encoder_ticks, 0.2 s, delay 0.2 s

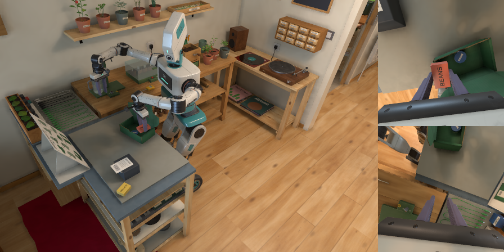R joints 109 38 -97 79 -77 97 -72, 533 -243 225, 0 0 -100, 93 38 0, 40. L joints 111 40 -110 111 -72 80 74, 397 161 133, -8 -1 -100, 14 -99 0, 49. Torso joints 337. Base. Camera 906 1493 1307, -43 -65 -63, -85 52 5
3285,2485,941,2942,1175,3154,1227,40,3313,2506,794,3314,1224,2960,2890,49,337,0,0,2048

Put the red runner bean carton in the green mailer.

3283,2486,940,2942,1175,3152,1227,40,3299,2415,777,3351,1213,2877,3162,39,339,0,0,2048
